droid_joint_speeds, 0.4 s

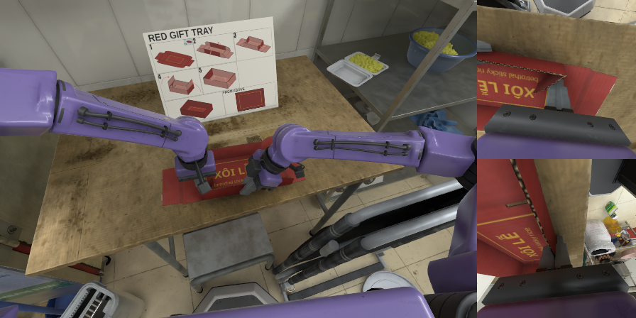R joints 92 51 74 118 -63 -60 -19, 415 -59 22, -4 50 -87, -100 -9 0, 5. L joints 130 10 38 108 -37 -53 82, 442 66 21, -1 0 -100, -10 100 0, 0. Torso joints 668. Base. Head -6 54. Camera 123 -8 575, 58 -6 -81, -11 -99 0

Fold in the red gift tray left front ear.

[0.00, 0.00, 0.00, 0.00, 0.01, 0.00, 0.00, 1.00, 0.01, -0.08, 0.04, 0.00, 0.02, 0.01, 0.06, 1.00, -0.002, 0.000, 0.000, 0.000, 0.00, 0.00]
